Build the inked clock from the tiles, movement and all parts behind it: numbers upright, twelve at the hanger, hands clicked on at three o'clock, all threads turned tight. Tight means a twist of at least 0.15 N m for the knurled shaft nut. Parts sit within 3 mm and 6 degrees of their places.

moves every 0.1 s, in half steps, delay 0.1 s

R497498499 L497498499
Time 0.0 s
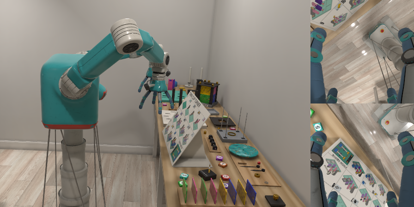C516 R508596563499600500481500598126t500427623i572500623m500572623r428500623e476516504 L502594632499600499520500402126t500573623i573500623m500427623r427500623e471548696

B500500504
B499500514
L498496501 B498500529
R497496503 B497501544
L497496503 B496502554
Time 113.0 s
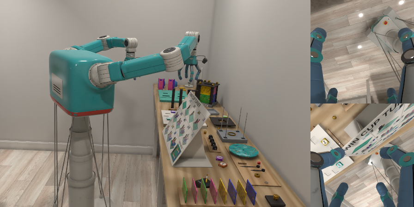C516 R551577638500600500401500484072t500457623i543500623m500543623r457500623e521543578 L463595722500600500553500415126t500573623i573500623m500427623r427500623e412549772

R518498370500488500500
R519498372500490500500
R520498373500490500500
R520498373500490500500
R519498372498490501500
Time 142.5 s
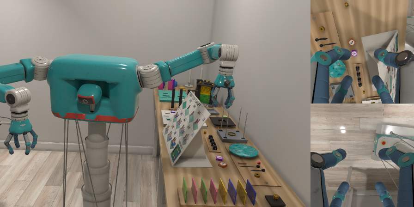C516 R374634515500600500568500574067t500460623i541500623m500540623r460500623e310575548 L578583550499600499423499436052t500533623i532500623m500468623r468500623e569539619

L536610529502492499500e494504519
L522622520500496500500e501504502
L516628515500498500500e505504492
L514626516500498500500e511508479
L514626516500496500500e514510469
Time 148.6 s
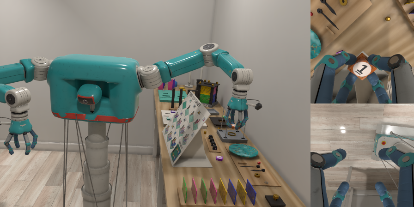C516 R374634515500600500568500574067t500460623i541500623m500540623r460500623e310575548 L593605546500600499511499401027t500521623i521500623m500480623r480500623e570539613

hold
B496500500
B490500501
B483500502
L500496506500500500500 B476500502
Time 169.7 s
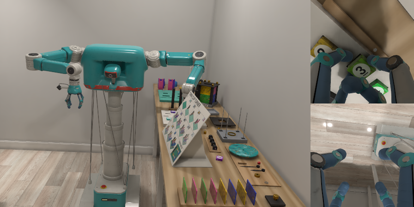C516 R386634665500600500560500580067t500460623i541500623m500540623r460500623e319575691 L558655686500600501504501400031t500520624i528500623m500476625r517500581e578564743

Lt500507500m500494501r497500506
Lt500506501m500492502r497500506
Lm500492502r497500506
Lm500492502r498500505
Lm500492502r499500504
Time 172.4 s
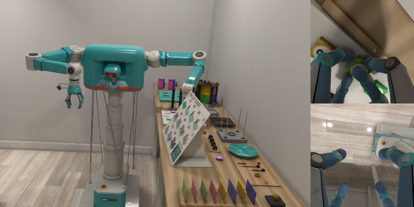C516 R386634665500600500560500580067t500460623i541500623m500540623r460500623e319575691 L558655685500600501504501400033t500515622i528500623m500469625r509500607e578564743

Lt500506499m500503501
Lt500508501m500504501
Lt500509501m500503501
hold
Lt500504501m500501501
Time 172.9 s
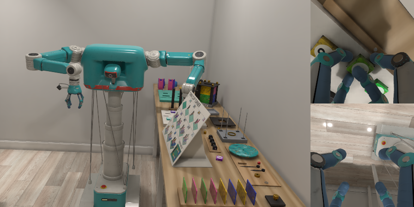C516 R386634665500600500560500580067t500460623i541500623m500540623r460500623e319575691 L558655686500600501504501400043t500527623i528500623m500471626r509500607e578564743

Lm500499500
Lm500498500
Lm500497500
Lm500496500
Lm500496501
L501494504t500499500m500502498r474500514
L504472505m500503497r462500516
L515446512
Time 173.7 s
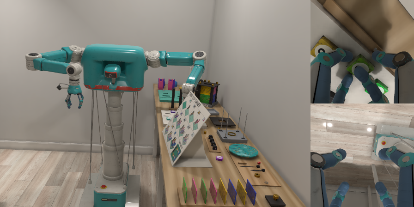C516 R386634665500600500560500580067t500460623i541500623m500540623r460500623e319575691 L558653686500600501504501400044t500528623i528500623m500471624r493500617e578562744

L540430528m500501499
L565430544r491500502
L583446559498498501500
L583464559
L569476547
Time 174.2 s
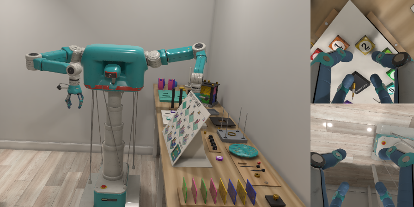C516 R386634665500600500560500580067t500460623i541500623m500540623r460500623e319575691 L573639696500600500505500400043t500528623i528500623m500472623r472500623e578551757

L546484532
L521492516
L506496504
hold
hold
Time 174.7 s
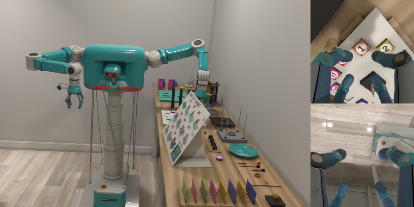C516 R386634665500600500560500580067t500460623i541500623m500540623r460500623e319575691 L581636702500600500504500400043t500528623i528500623m500472623r472500623e577546764

L504478499
L511456494
L517428489499502498500
L523410487
L525400487500502500500
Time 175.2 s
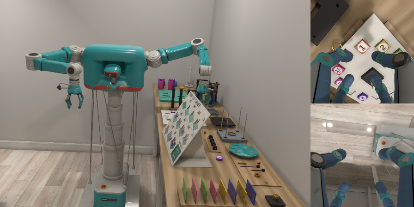C516 R386634665500600500560500580067t500460623i541500623m500540623r460500623e319575691 L584622699501600500503500400043t500528623i528500623m500472623r472500623e576543766

L523404487
L519422489500502500500
L514444493
L508470497
hold
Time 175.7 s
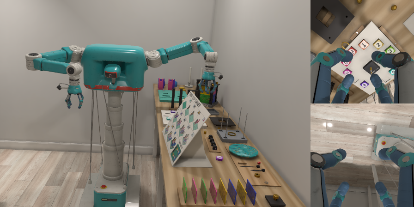C516 R386634665500600500560500580067t500460623i541500623m500540623r460500623e319575691 L588605697500600500502500400043t500528623i528500623m500472623r472500623e575542767

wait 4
L500500500
hold
L501498502
hold
hold
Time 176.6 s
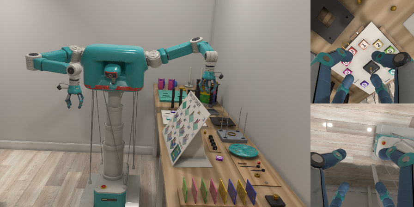C516 R386634665500600500560500580067t500460623i541500623m500540623r460500623e319575691 L589605697500600500502500400043t500528623i528500623m500472623r472500623e575542767

hold
B505500500
B514500500
B524500500
B533500500
B542500500
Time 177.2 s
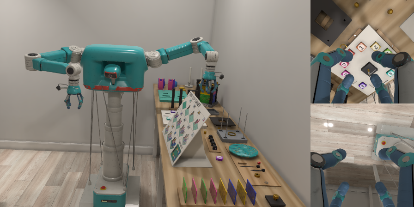C516 R386634658500600500560500580067t500460623i541500623m500540623r460500623e320575682 L589605689500600499502499400043t500528623i528500623m500472623r472500623e576542757

B550500500
B556500500
B562500500
B566500499
B568500499
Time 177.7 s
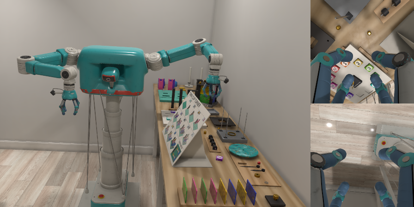C516 R387634632500600500560500580067t500460623i541500623m500540623r460500623e320575658 L590605663500600499502499400043t500528623i528500623m500472623r472500623e576542734

B569500499
B568500499
B566500499
B561500499
B555500499
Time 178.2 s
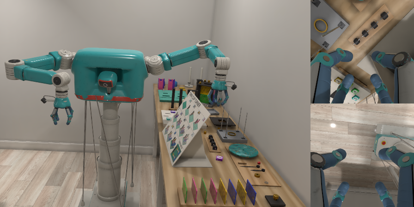C516 R389634595500600500560500580067t500460623i541500623m500540623r460500623e322575621 L591605627500600500502500400043t500528623i528500623m500472623r472500623e578542697

B549500499
B541500499
B532500499
B523500499
L500496506500500500500 B513500500
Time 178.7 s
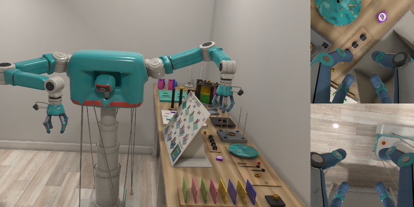C516 R390634569500600501560500580067t500460623i541500623m500540623r460500623e323575595 L592605600500600500502500400043t500528623i528500623m500472623r472500623e579542670

hold
hold
hold
hold
hold
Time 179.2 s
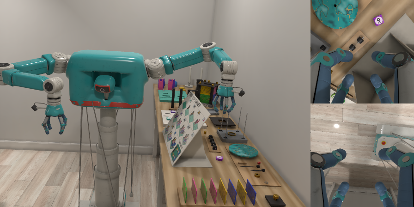C516 R389634568500600500560500580067t500460623i541500623m500540623r460500623e323575594 L592605599500600500502500400043t500528623i528500623m500472623r472500623e579542669

hold
hold
L497520486501508502500
L496548467501516502500
L493578447501524504500
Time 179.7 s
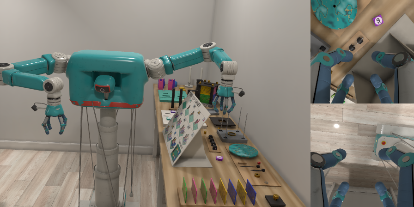C516 R389634568500600500560500580067t500460623i541500623m500540623r460500623e323575594 L592606598500600500500500400043t500528623i528500623m500472623r472500623e579543667

L491596435500528506500
L491604429500532506500
L490602433500530504500
L494588453499520503500
L496566478499510503500
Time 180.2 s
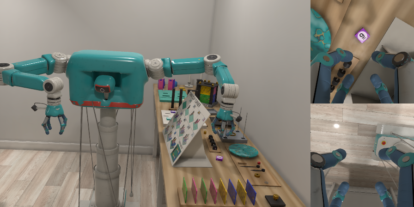C516 R390634568500600500560500580067t500460623i541500623m500540623r460500623e323575594 L590632581495600502474500403043t500528623i528500623m500472623r472500623e582559648

L498534494498504501500
hold
L501498502
hold
L501500502
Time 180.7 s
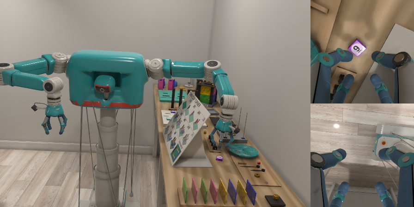C516 R389634568500600500560500580067t500460623i541500623m500540623r460500623e323575594 L590641577494600501470500405043t500528623i528500623m500472623r472500623e581564644

L502514506
L505532507
L507548506502498499500
L505554507
L501548504
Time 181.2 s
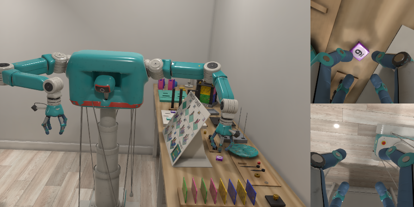C516 R390634568500600500560500580067t500460623i541500623m500540623r460500623e323575594 L591650579494600502471501404043t500528623i528500623m500472623r472500623e581569642

L501538502
L501532502
L499526503
L501514502
L500504500
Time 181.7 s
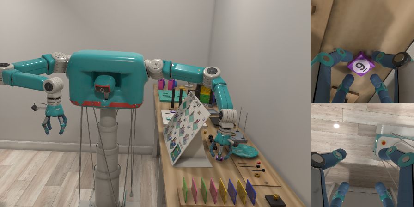C516 R390634568500600500560500580067t500460623i541500623m500540623r460500623e323575594 L591660579495600502471501404043t500528623i528500623m500472623r472500623e581574640

hold
hold
hold
hold
L500494500
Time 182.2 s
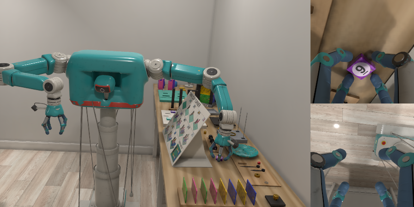C516 R390634568500600500560500580067t500460623i541500623m500540623r460500623e323575594 L591660579495600502471501404043t500528623i528500623m500472623r472500623e580574640

hold
hold
hold
Lt500494500i496500500m500505500r505500500
hold
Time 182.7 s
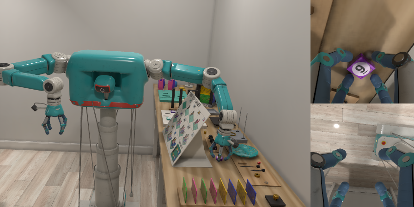C516 R390634568500600500560500580067t500460623i541500623m500540623r460500623e323575594 L591660579495600502471501404043t500528623i528500623m500472623r472500623e580574640

Li496500500m500505500r506500500
Lt500494500i496500500m500505500r506500500
Lt500495500i496500500m500505500r506500500
Lt500495500i496500500m500505500r506500500
Lt500500499i495500500m500500499r501500499
